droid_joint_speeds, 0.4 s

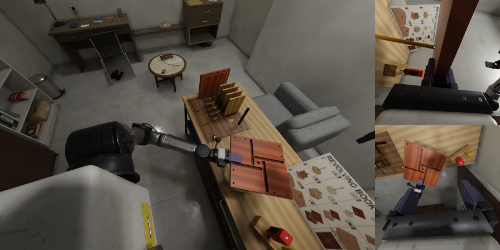R joints 109 2 -96 52 -71 98 -131, 627 5 640, 0 0 -100, 0 -100 0, 94. L joints -2 36 -32 111 120 8 -1, 475 172 286, 87 -49 -3, 2 -1 100, 16. Torso joints 579. Base. Head 71 58. Camera 182 65 914, 17 50 -85, 95 -33 0

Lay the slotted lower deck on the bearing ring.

[0.00, 0.00, 0.00, 0.00, 0.00, 0.00, 0.00, 0.00, -0.07, -0.11, 0.11, -0.07, -0.09, -0.12, -0.01, 1.00, 0.000, 0.000, 0.000, 0.000, 0.00, 0.00]
